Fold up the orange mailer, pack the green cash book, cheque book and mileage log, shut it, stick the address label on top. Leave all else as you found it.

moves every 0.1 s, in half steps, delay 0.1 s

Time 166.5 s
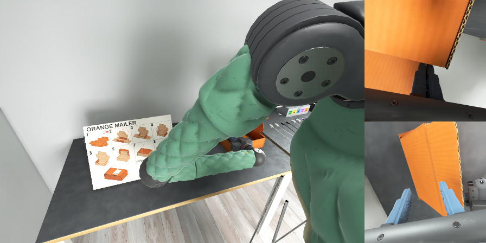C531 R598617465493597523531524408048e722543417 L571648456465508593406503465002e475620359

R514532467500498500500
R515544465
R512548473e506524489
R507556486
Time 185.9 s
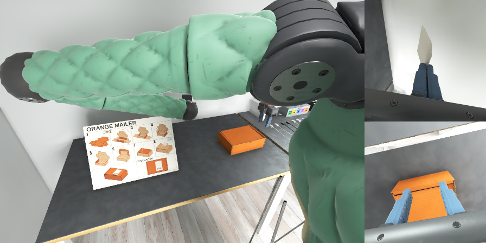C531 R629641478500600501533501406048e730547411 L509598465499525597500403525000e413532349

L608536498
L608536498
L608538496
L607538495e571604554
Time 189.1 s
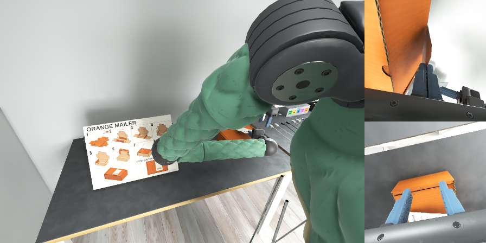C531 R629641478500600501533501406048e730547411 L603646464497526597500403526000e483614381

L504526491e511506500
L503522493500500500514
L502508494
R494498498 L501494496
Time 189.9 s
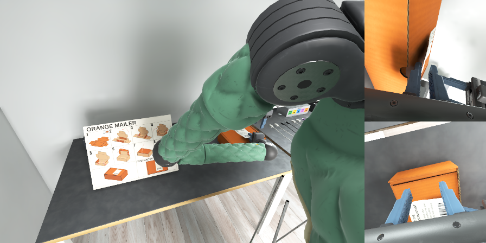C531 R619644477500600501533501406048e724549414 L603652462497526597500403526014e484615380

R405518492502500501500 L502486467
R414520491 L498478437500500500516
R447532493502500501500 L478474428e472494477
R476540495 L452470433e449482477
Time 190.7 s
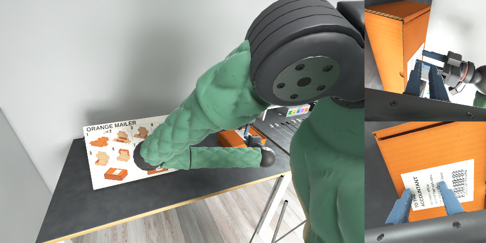C531 R598655476499600503533503406048e704558419 L587642441497526596500404526016e468610370

R504500495 L452480469e455472483
R505492491 L483492489
R510490480
R513492471
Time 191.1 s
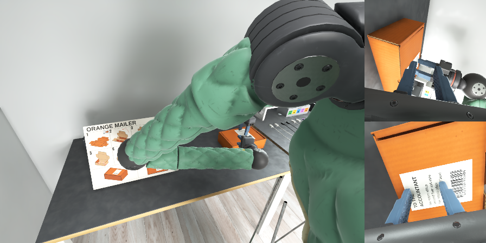C531 R599655475499600503533503406048e705558419 L578639435498526596500403526030e457603365

R511502476
R503508486
R500508496
R500508496
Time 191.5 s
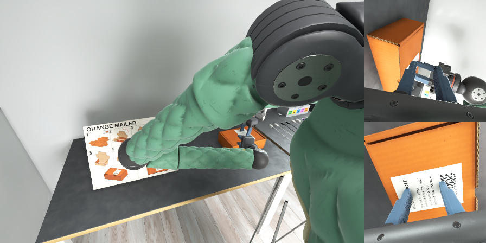C531 R600655472499600503533503406048e708558418 L578639435497526597500403526030e457603365

R500500496
R502492490
R506490479e504494500 L503496499
R511492470
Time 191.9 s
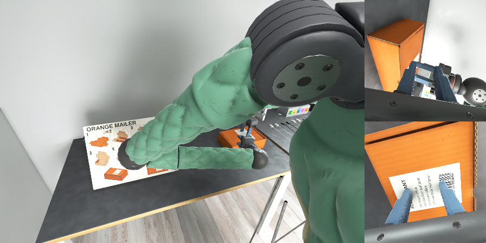C531 R600655471499600503533503406048e708559418 L578639436497526597500403526030e457603365

R511500476
R505510487
R501510498
R500508500
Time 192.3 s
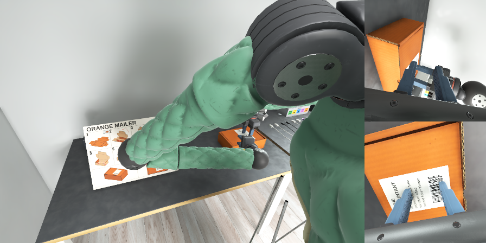C531 R602656467499600503533503406048e711558417 L578639435497526597500403526030e457603365

R501500498
R501486496
R503460497
R508436501500500500511
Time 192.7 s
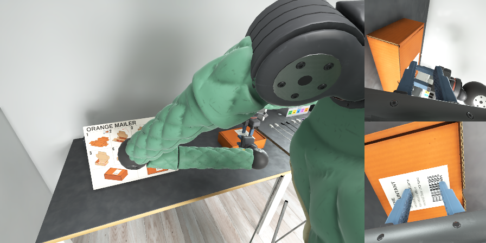C531 R602654467499600502533503406048e711558417 L578639436497526596500403526030e457603365

R530434505
R557446508498500499500e538466495
R574456513e547466490
R579458517498500499500
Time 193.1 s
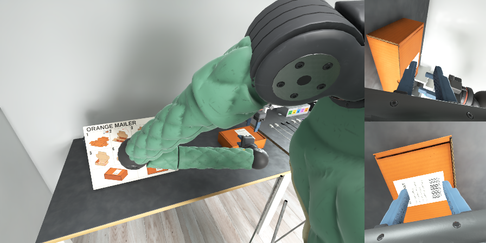C531 R610642469500600502533502406059e718551416 L578639435497526597500403526030e457603365

R579460517498500499500
R574462515498500499500
R547476507498500499500
hold
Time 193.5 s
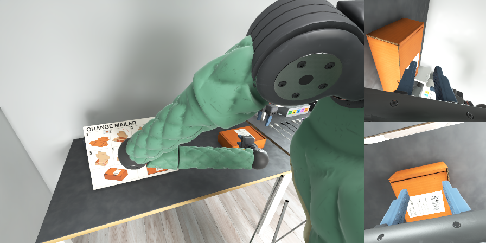C531 R625634472500600501533501406059e730544412 L578639436497526597500403526030e457603365

hold
R501498498
hold
hold
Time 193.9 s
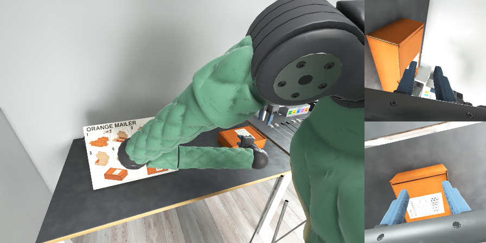C531 R626634472500600501533500406059e731544412 L578639436497526597500403526030e457603365

hold
R503498497
hold
hold
hold
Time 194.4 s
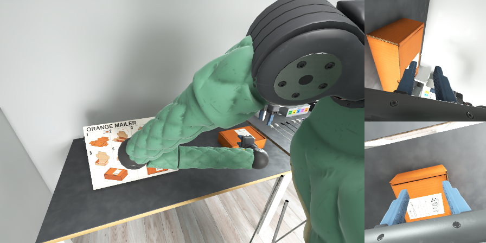C531 R626634472500600501533500406059e732544411 L578639435497526597500403526030e457603365

hold
R503496497
hold
hold
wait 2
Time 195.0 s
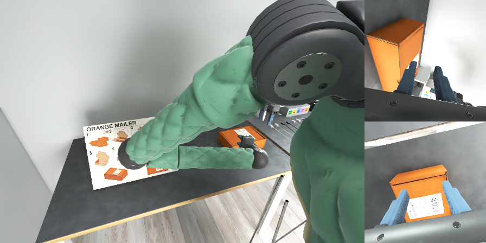C531 R627634472500600501533500406059e732544411 L578639435497526597500403526030e457603365

hold
hold
hold
hold
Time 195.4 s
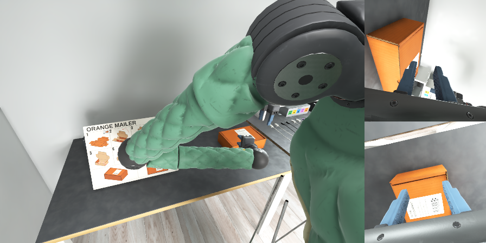C531 R626634472500600501533500406059e732544411 L578639436497526597500403526030e457603365

hold
hold
hold
hold
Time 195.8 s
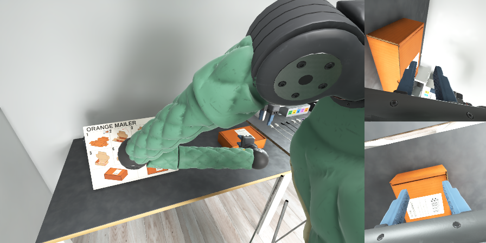C531 R626634472500600501533500406059e732544411 L578639436497526597500403526030e457603365

done
